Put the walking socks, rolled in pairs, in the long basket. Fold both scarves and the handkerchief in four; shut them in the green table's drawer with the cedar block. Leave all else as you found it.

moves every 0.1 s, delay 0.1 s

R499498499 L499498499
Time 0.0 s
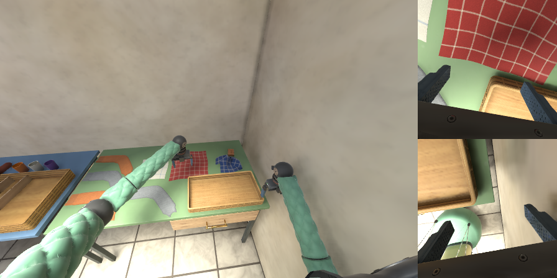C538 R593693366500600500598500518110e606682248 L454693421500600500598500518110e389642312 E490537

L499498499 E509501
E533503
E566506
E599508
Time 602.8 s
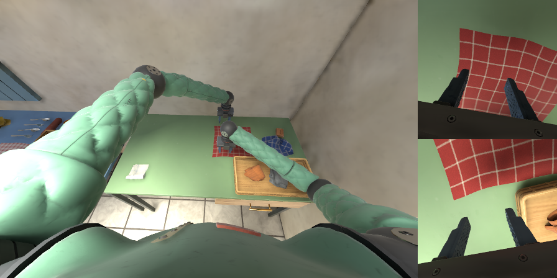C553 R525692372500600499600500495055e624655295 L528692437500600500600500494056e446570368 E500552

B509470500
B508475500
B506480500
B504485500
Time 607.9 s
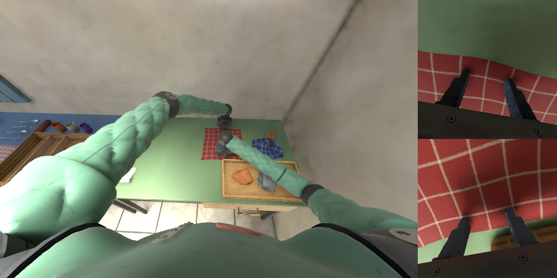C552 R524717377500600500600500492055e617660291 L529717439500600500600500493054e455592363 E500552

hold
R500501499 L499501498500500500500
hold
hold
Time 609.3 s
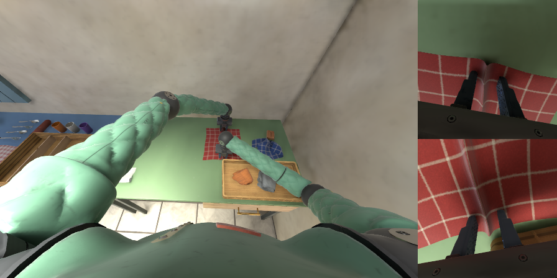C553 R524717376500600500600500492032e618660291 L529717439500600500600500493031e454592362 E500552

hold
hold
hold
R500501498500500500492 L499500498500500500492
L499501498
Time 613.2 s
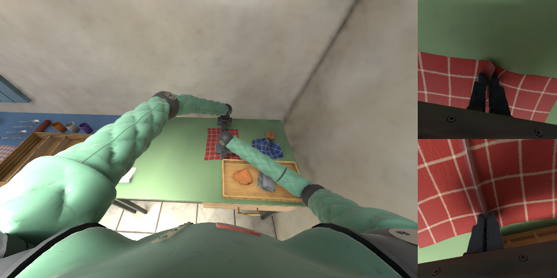C553 R524717376499600500600501493002e618660291 L529717439500600500600500493007e454592362 E500552

hold
R500501499
hold
hold
R499502499
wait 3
R500501499
L500502498
hold
L500501497
R500502499
hold
hold
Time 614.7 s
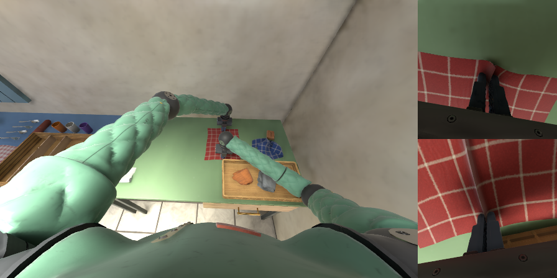C553 R524717376500600500600500492002e618660291 L529717439500600500600500493007e454592362 E500552

hold
R499501498
hold
R500502499
hold
hold
R500501498
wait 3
R499502499
hold
hold
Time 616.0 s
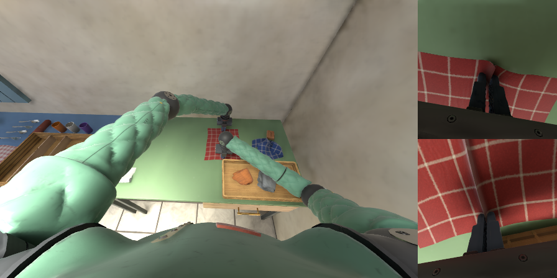C553 R524717376500600500600500493002e617660291 L529717439500600500600500493007e454592362 E500552

R500501498
L500500497
hold
R499500499
L499499497
hold
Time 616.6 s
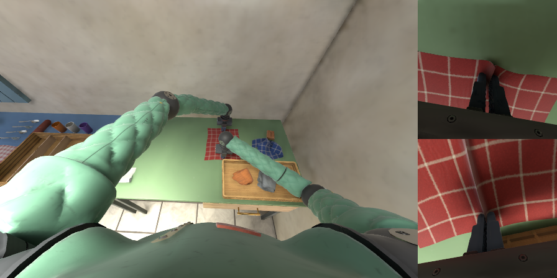C553 R524717376500600500600500492002e617660290 L529717439500600500600500492006e454592362 E500552

R499499498 L500498498500500500495
R500498498
R500498499 L500497498
R499497499 L499496498
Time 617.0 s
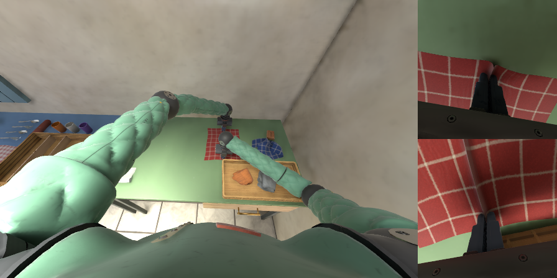C553 R524717376500600500600500492002e618660290 L529717438500600500600500492002e454591362 E500552

R499496499 L499496499
R499496499 L499495499
hold
hold
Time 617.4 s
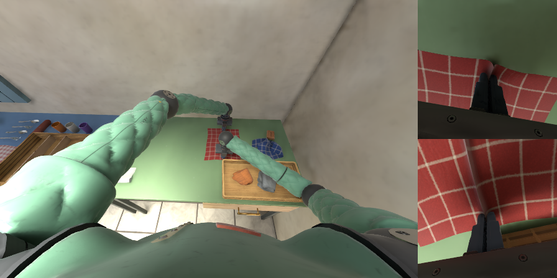C553 R524716376500600500600500492002e618660290 L529716438500600500600500492002e453591362 E500552

hold
R499495499 L499495499
R499491499 L499490499
R499486500 L498485499
R499483500 L498482499
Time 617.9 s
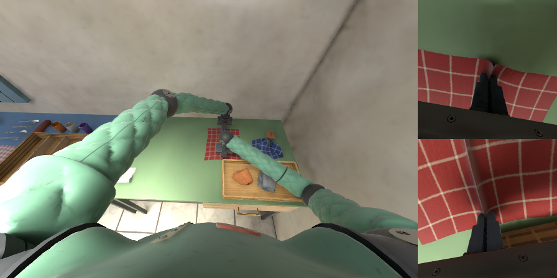C553 R524714375500600500600500492002e618659291 L529714438500600500600500493002e452588363 E500552

R499480500500500499500 L498479500
R500478500 L499478499
R499477500 L499476500e503493501
R499478500 L498477500500500499500e503492502
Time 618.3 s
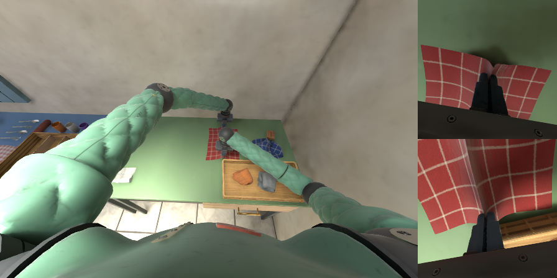C553 R524705376500600500600500492002e619658293 L529705439500600500600500492002e448582365 E500552

R498477501 L498476501
R497476502 L497476501
R496478501 L497477500
R495479499 L495478500
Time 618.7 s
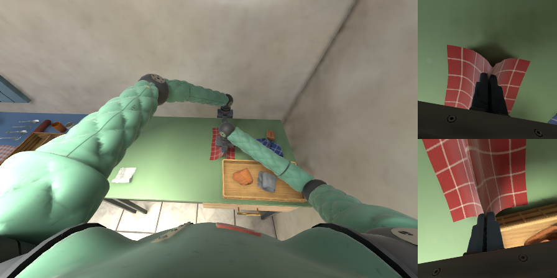C553 R524696377500600500600500492002e619656296 L528696440501600500600499493002e444575367 E500552

R494478499 L494477499
R493476499 L492475499e498492502
R490477498 L490477497e497491502
R489479498e492495515 L487478497
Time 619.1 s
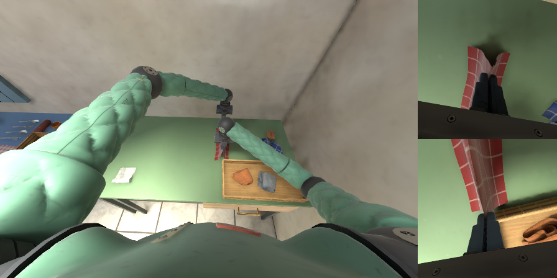C553 R521687377500600500600500493002e617655299 L526687439501600500600499493002e439567368 E500552

R487483498500499500500e497489519 L485482498500499500500
R486487497e500485521 L485487498
R485491496e497489518 L484491496
R484493496500499500500e495490518 L482493495500499500500
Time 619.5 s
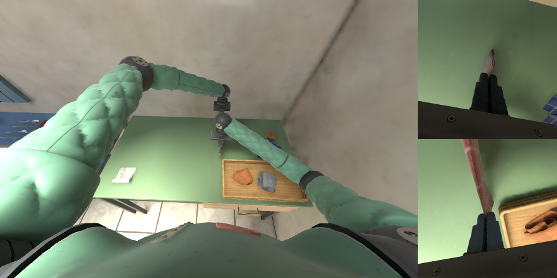C553 R516681376500600500600500493002e617651306 L520681439501600500600499493002e433561369 E500552

R482494494e495489519 L480494494
R481495494e491492516 L478494494
R481497493 L479496493
R481497493500499500500 L480497494500499500500
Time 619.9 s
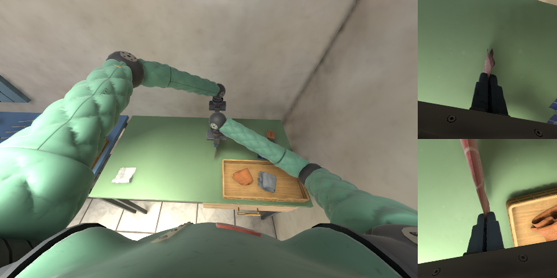C553 R510679374500600500600500494002e616648310 L513679437501600500600499494002e426559368 E500552

R484498494e489499510 L484498495
R489498496e494494512 L488498496
R495498498e497495508 L494498497
hold
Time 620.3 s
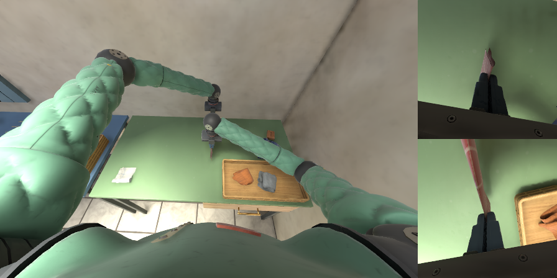C553 R504678372501600500600499495002e613647314 L507679435501600500600499495002e420557368 E500552

hold
hold
hold
hold
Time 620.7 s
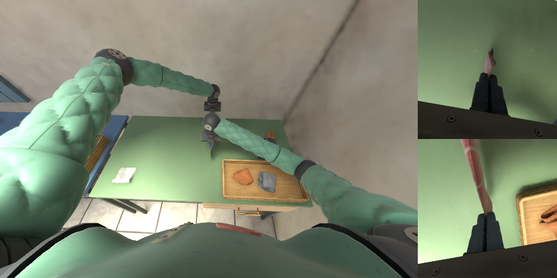C553 R503678372500600500600500495002e612647314 L506679435501600500600499495002e419557367 E500552

hold
R499499499
B497505500
B491514500
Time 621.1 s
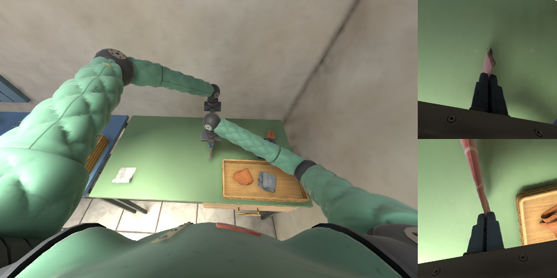C553 R503679372500600500600500495002e611647313 L506679435501600500600499495002e419557367 E500552

L497497498500500500500 B485524501
B480534502
B475542502
B471549502
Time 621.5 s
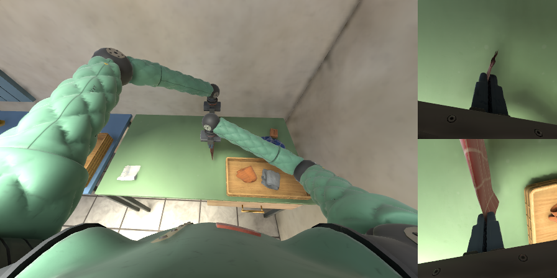C553 R501678371500600500600500495002e606647311 L504678434500600500600500495002e413556364 E500552

B467554503
B466556503
B466556503
B467555504
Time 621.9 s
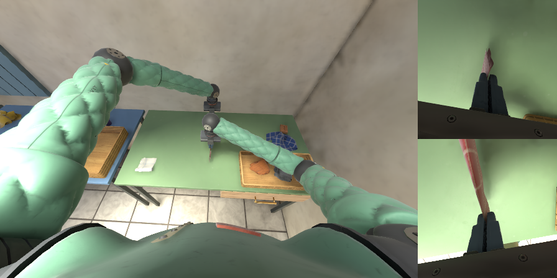C553 R504678372501600500600499495002e610647312 L506678435501600500600499495002e417557366 E500552

B468553504
B472547503
B476541502
B480532502
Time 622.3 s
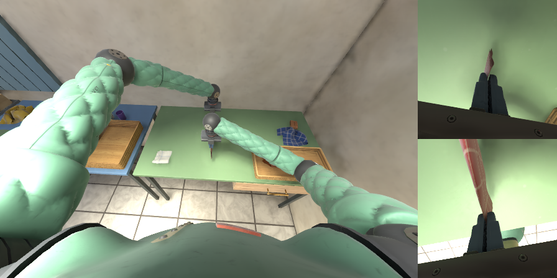C553 R504678373501600500600499495002e611647313 L507678436501600500600499495002e419557367 E500552

B486522502
B493512501
hold
hold
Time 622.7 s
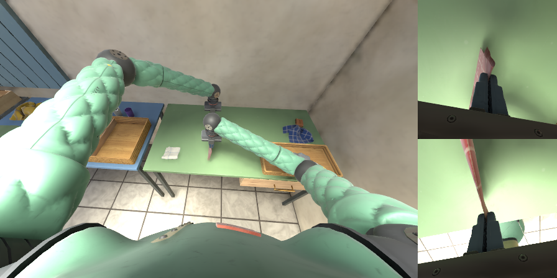C552 R505679373501600500600499495002e615647315 L508678436501600500600499495002e423558369 E500552

hold
hold
hold
hold
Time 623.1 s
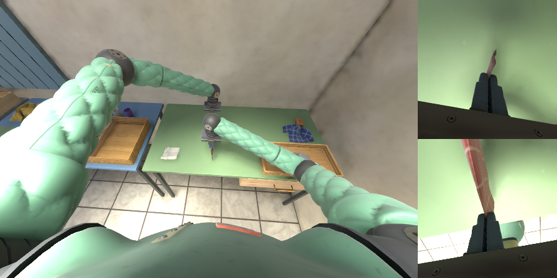C553 R503679372500600500600500495002e611647313 L506679435500600500600500495002e419557367 E500552

hold
L500499499
hold
hold
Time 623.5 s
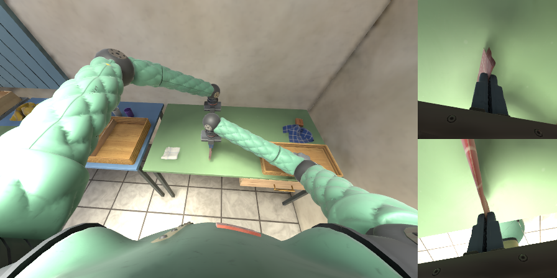C553 R504679372501600500600500495002e613647314 L506679435501600500600499495002e420557368 E500552

hold
hold
hold
hold
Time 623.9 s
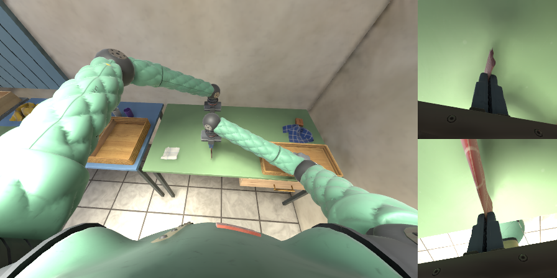C553 R503679372500600500600500495002e612647313 L506679435500600500600500495002e420557367 E500552

hold
hold
hold
hold
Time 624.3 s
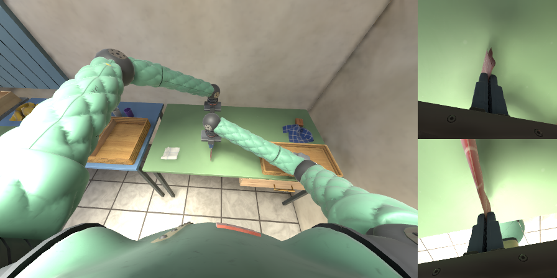C553 R503679372500600500600500495002e612647314 L506679435500600500600500495002e420557367 E500552

L499498498
hold
hold
hold
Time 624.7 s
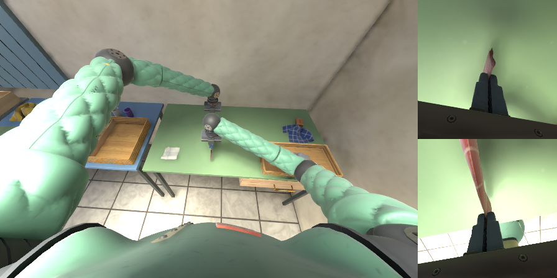C553 R503679372500600500600500495002e612647314 L506679435500600500600500495002e420557367 E500552

hold
hold
hold
hold
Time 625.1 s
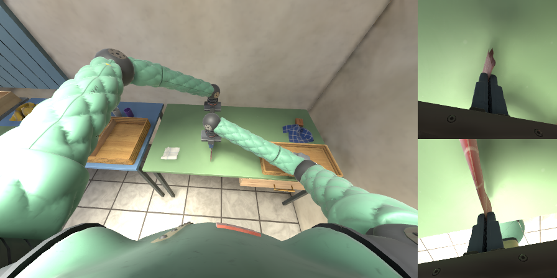C553 R503679372500600500600500495002e612647314 L506679435500600500600500495002e420557367 E500552

hold
R505498494 L505498494
R511498488 L511498489
R517499483 L517498483
R519499479 L521498479
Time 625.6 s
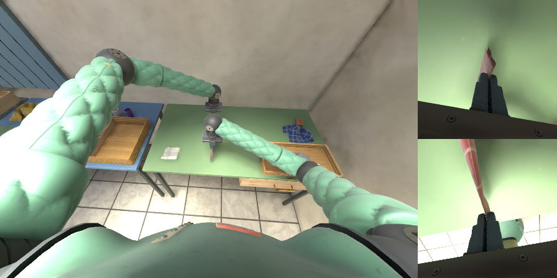C553 R506678370501600500600499495002e615647311 L509679433501600500600499495002e421557367 E500552

R521500476 L523499475e518504502
R520500475 L521499475
R519500475 L519499476
R515500477 L515500477
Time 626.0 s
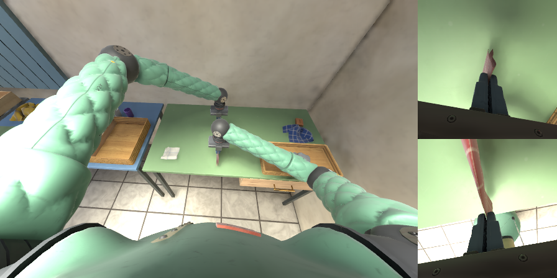C553 R515679360500600501600500495002e626647302 L519678423500600500600500495002e425554369 E500552

R512500480 L513500479
R510500481 L510500480e512504501
R508500482 L509501482
R507501484 L507500484500501500500
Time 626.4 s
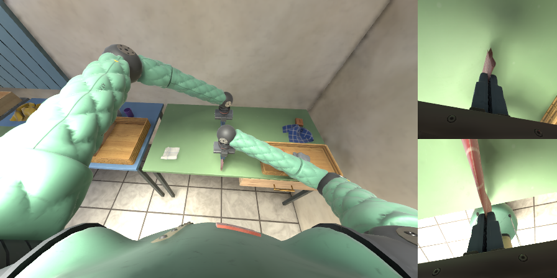C553 R521679352500600500600500495002e632647297 L524679414500600500600500495002e428553369 E500552

R505501485499501500500 L505501485
R503501487 L503500487
R501501489500500500500 L502501489
R500501491 L501501491
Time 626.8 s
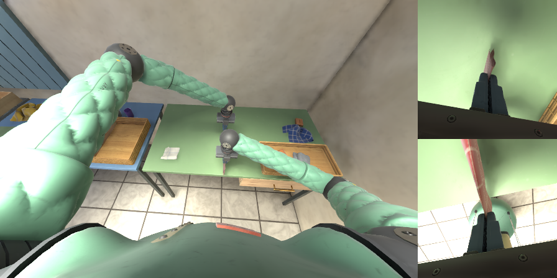C553 R523680346500600500600500494002e635647293 L526680409500600500600500494002e429554369 E500552

R500501494 L500501494
R500502495 L499501495
R497503497500500498500 L497503497500500499500
R494505498500500496500 L494504498500500497500
